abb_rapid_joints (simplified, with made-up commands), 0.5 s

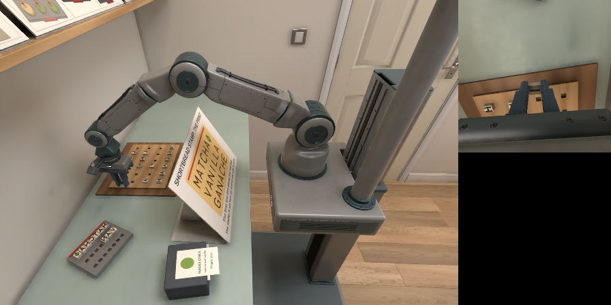R joints -3 59 1 67 -1 53 97, 710 37 74, 0 0 -100, 100 -6 0, 19. Torso joints 615. Base. Camera 264 620 710, 6 -77 -64, -100 -5 -3
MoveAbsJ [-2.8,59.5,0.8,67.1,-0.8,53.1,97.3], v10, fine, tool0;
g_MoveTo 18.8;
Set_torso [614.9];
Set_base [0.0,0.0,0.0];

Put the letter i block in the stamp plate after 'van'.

MoveAbsJ [-14.0,61.7,-1.7,61.2,1.6,56.9,114.5], v300, fine, tool0;
g_MoveTo 8.9;
Set_base [0.2,0.0,0.0];
